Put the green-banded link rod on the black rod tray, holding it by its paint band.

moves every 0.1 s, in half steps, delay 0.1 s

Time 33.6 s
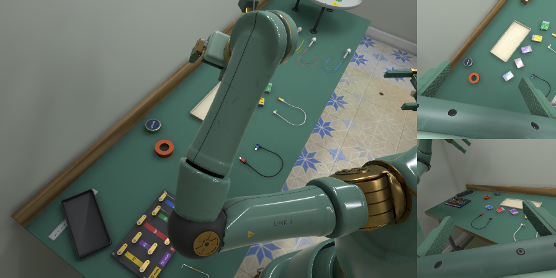C553 R645632401400508494494495600110e743678374 L519602373483576563595529490110e509611290

hold
R500498498
R500492498e510484500 Le498504504
R502484498e518472500 Le496506506
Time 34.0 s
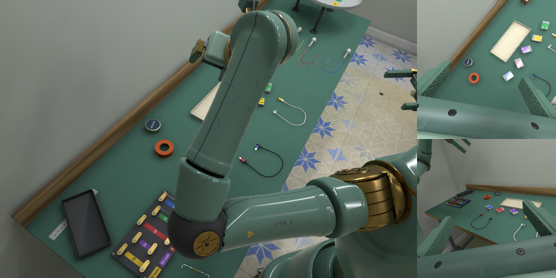C553 R645632401400507494494495600110e743677374 L519602373483576562595529490110e509611291

R502480498e516466498 L500502498e496508508
R500476498e514464498 Le496510512
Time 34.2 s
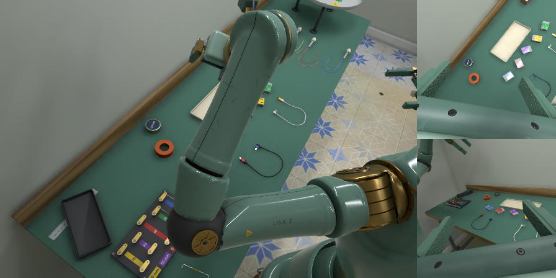C553 R646630400400508494494495600110e745673374 L519602373483576563595529490110e508612291

R500470500e512458496 L502502500e496512514
R500466498e512454496 Le498510516
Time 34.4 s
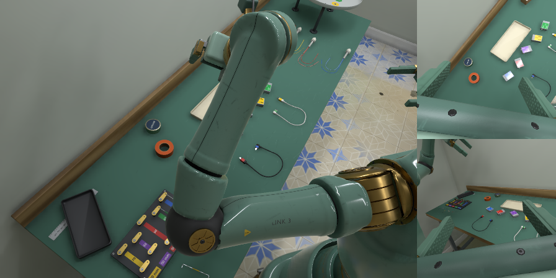C553 R645627401400508494494495600110e747669374 L519602373483576563595529490110e508613293

R500464498e512450494 Le500510514
R502462500e512448494 L500502500e504506508
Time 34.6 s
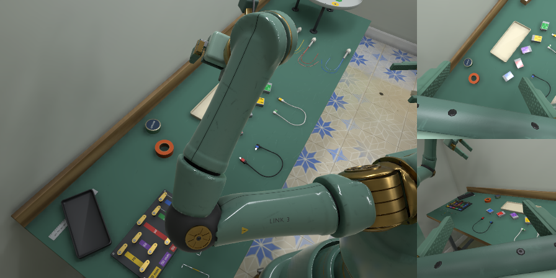C553 R645623400400508494494495600110e748663373 L519602373483576563595529490110e508614295

R502460500e510448496 Le506502502
R500458498e508448498 Le508500500
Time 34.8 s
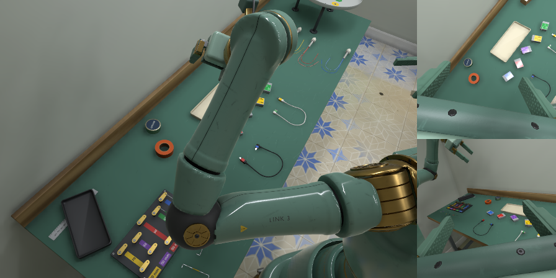C553 R646619400400508494494495600110e749657373 L519603373483576563595529490110e508615295

R500458500e508448498 Le508498498
R500458500e508448496 Le510498496
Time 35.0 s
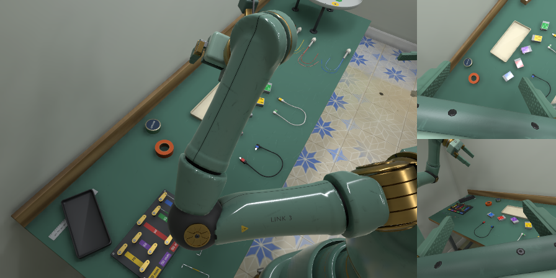C553 R646614400400508494494495600110e750652373 L519603373483576563595529490110e509615294

R500462500e508448494 Le512496494
R500464500e508452494 Le512494492
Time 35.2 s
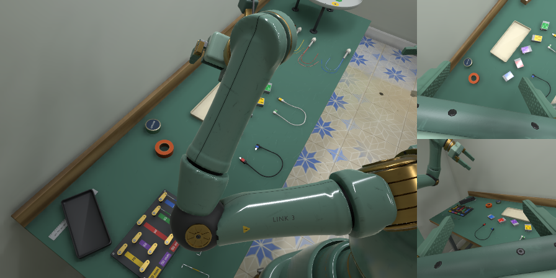C553 R645610400400508494494495600110e751646372 L519603373483576563595529490110e511615294

R500468500e506458496 Le510496494
R500472500e506462498 L502498498e508496494
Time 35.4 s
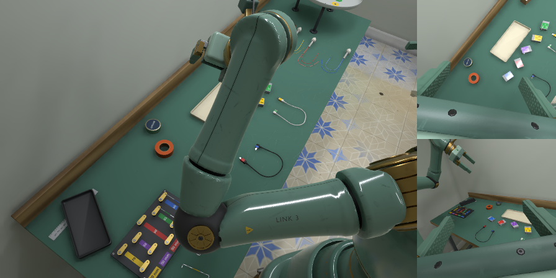C553 R645606400400508494494495600110e751641372 L519603373483576563595529490110e512615293

R500476500e506468498 Le508494494
R500482500e506474500
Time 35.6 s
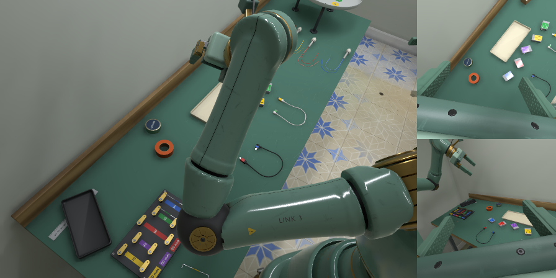C553 R645603401400508494494495600110e752637372 L519602373483576563595529490110e513614292

R502488500e506480500
Re506486500 L500498500
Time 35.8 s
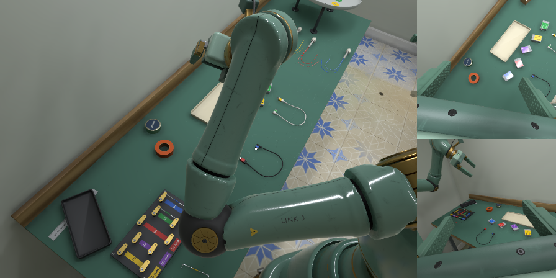C553 R645602401400508494494495600110e753635372 L519602372483576563595529490110e513614292

R500498500
hold
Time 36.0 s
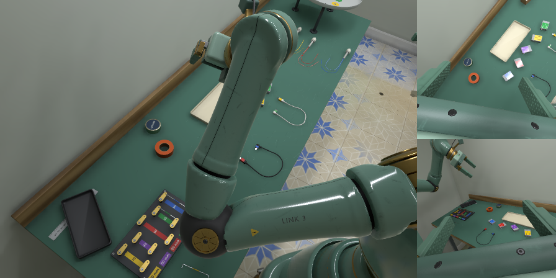C553 R646601401400508494494495600110e753634372 L519602373483576563595529490110e513614292

hold
hold
L502498500500502500500
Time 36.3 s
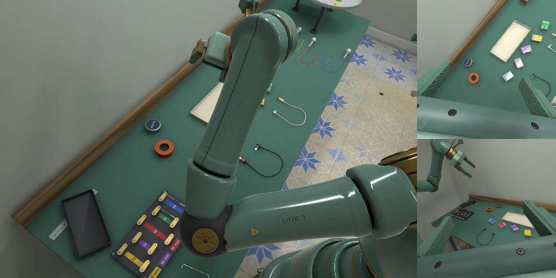C553 R645601401400508494494495600110e753634372 L519602373483576563595529490110e513614292

L504502502500506502500
L510508506500510502500
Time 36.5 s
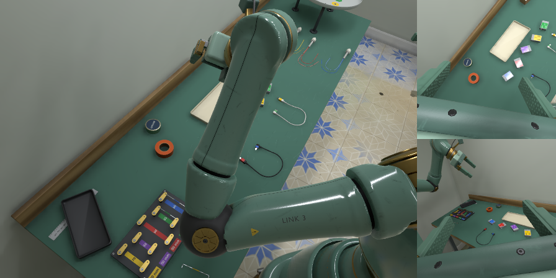C553 R645601401400508494494495600110e753634372 L519603373484576563595530489110e513614292

R500498500 L516512512500518500500e502506498
L524516515502524500500e504508494
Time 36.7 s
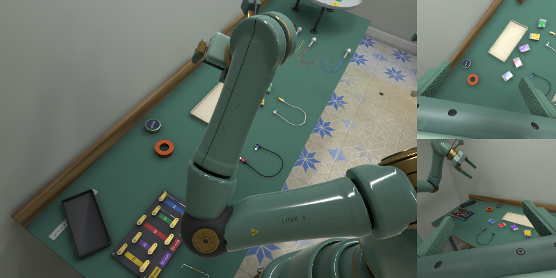C553 R645601401400508494494495600110e753634372 L521604374488576564594530482110e514615292

L530520517504530500500e506514492
L540522521508536498500e508518488
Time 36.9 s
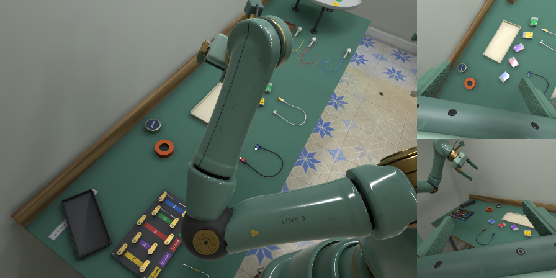C553 R645601401400508494494495600110e753634372 L524606376495575566591530472110e514616291

L548522523512540496500e512524490
L556520523516542494500e514526488
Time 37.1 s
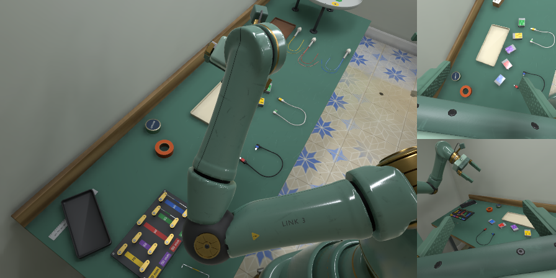C553 R645601401400508494494495600110e753634372 L530609379506573569587530460110e515619290

L564516523522544490500e514526484
L570510523528544483500e518532482
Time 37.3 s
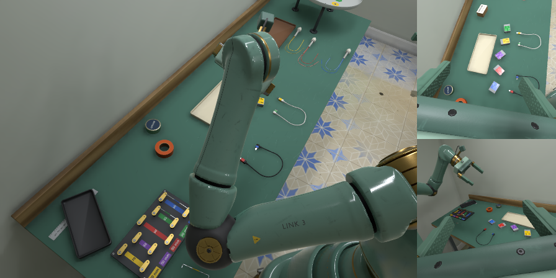C553 R645601401400508494494495600110e753634372 L537611381520567572580531449110e517621288

L570502521532540477500e520532478
L566490517537534473500e521530474
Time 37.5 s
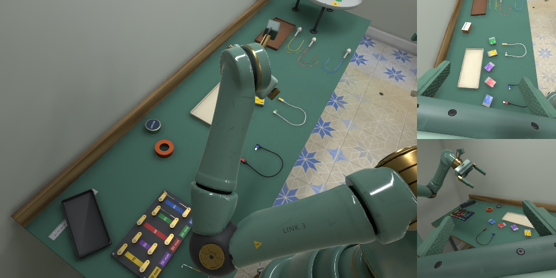C553 R645601401400508494494495600110e753634372 L545611384536556574574531440110e519624286

L558478513543526467500e523530467
L542468511545516461500e525528465
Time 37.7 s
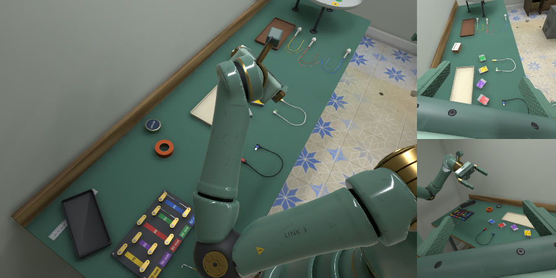C553 R645601401400508494494495600110e753634372 L551609385550539577571532437110e521627282

L520460510545502457500e529528463
L494458508545490453500e533528459
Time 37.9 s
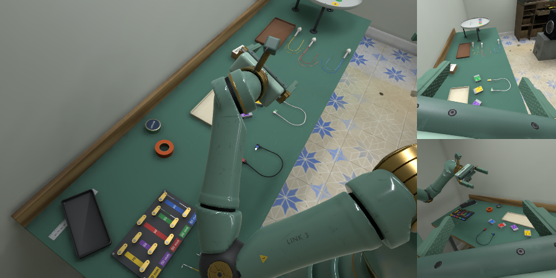C553 R645601401400508494494495600110e753634372 L554605387556518581575531441110e524630279

L466464505541478453500e533524455
L434478503533464451500e533520453
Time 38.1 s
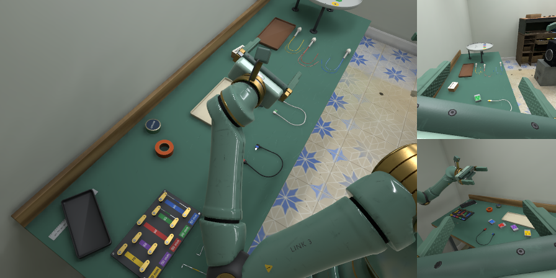C553 R645601401400508494494495600110e753634372 L551601387551495586584525452110e527632274

L408496500523452452500e535518453
L386522494513444456500e537514453
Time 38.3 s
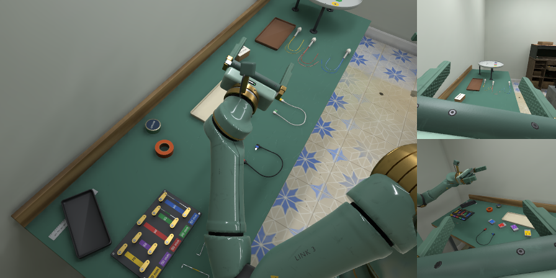C553 R645601401400508494494495600110e753634372 L541600388533479592594512469110e531634269

L374550483503438458500e537508451
L369580469489432460500
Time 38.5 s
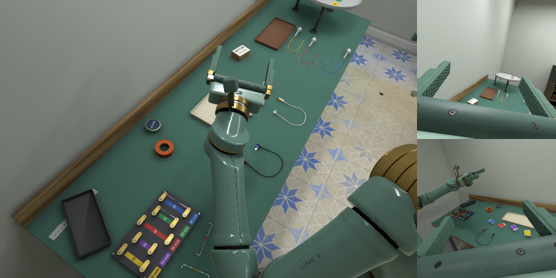C553 R645601401400508494494495600110e753634372 L527605386508474596600497491110e534634263

L373608455477432464500e535498451
L385626436469436467500e535496455
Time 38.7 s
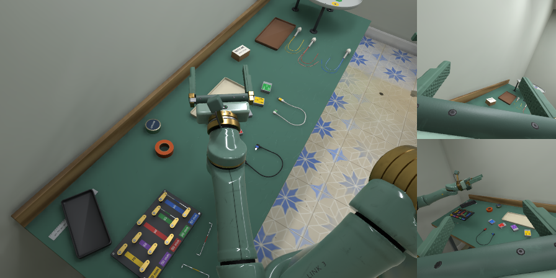C553 R645601401400508494494495600110e753634372 L513616382480483597597483517110e538634258

L402640422459440469500e533492457
L420644408453446471500e529488459
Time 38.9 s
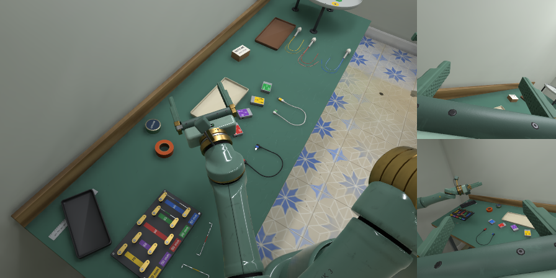C553 R645601401400508494494495600110e753634372 L502631373458500591588476540110e542633253

L442642397451452473500e527486461
L462634393449460475500e523484466
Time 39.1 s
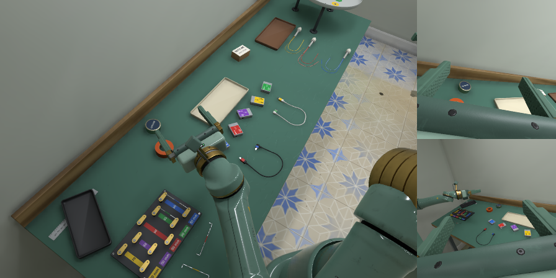C553 R645601401400508494494495600110e753634372 L495647363444521580577476560110e545632249

L480622392450468477500e521482470
L494606396454474479500e519484474
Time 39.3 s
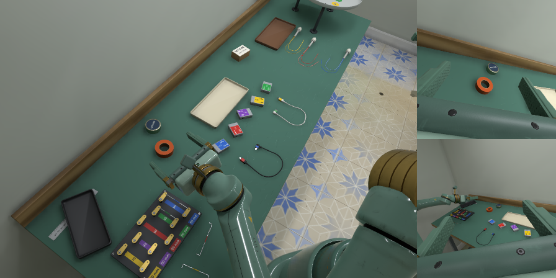C553 R645601401400508494494495600110e753634372 L493660351438540568567482572110e548630245

L504588404458478481500e516484478
L508570418464484485500e512488486
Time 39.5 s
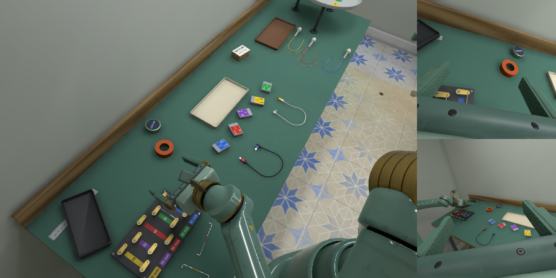C553 R645601401400508494494495600110e753634372 L493670341436554555560490580110e550629243

L511554432470488487500e510490488
L511540448478492488500e506492492
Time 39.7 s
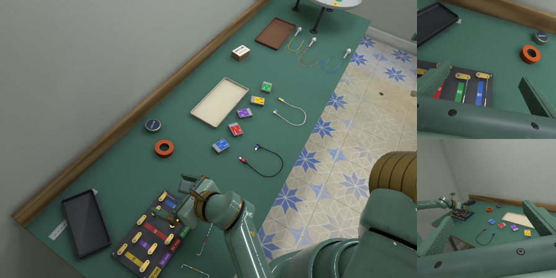C553 R645601401400508494494495600110e753634372 L494677333437563545556496583110e551628241

L507524466486494492500e504494494
L504510482492496496500e500498498
